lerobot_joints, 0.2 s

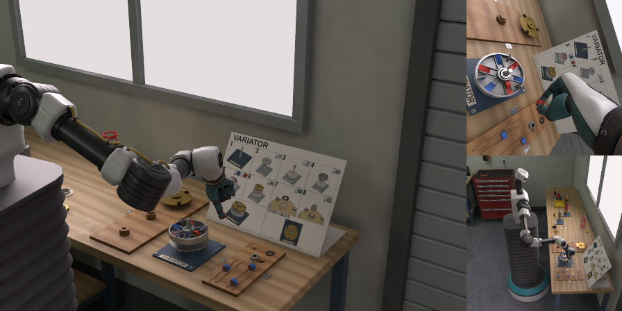R joints -21 67 110 53 -44 -9, 394 -469 150, 4 -24 -97, 89 45 -8, 1, tips 15 34 124, 16 56 126, 6 44 64, -10 41 57, -21 41 52. Torso joints 439. Base. Camera -1043 -1230 1028, 82 41 -40, 45 -89 0
{"j1.pos": -20.6, "j2.pos": 67.2, "j3.pos": 109.6, "j4.pos": 52.6, "j5.pos": -44.0, "j6.pos": -8.5, "grip.pos": 1, "thumb_x.pos": 15.0, "thumb_y.pos": 33.8, "thumb_z.pos": 124.1, "index_x.pos": 16.0, "index_y.pos": 55.7, "index_z.pos": 125.7, "middle_x.pos": 6.4, "middle_y.pos": 44.0, "middle_z.pos": 64.0, "ring_x.pos": -9.7, "ring_y.pos": 41.1, "ring_z.pos": 57.2, "little_x.pos": -21.4, "little_y.pos": 40.7, "little_z.pos": 51.8, "t1.pos": 439.4, "forward.pos": 0.0, "left.pos": 0.0, "turn_left.pos": 0.0}

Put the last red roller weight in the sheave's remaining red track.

{"j1.pos": -18.2, "j2.pos": 71.2, "j3.pos": 112.7, "j4.pos": 73.5, "j5.pos": -46.2, "j6.pos": -24.1, "grip.pos": 0, "thumb_x.pos": 16.2, "thumb_y.pos": 45.6, "thumb_z.pos": 120.2, "index_x.pos": 17.3, "index_y.pos": 44.8, "index_z.pos": 121.6, "middle_x.pos": 6.4, "middle_y.pos": 45.0, "middle_z.pos": 63.0, "ring_x.pos": -10.5, "ring_y.pos": 41.7, "ring_z.pos": 56.0, "little_x.pos": -21.2, "little_y.pos": 40.9, "little_z.pos": 51.3, "t1.pos": 439.4, "forward.pos": 0.0, "left.pos": -0.1, "turn_left.pos": 0.0}
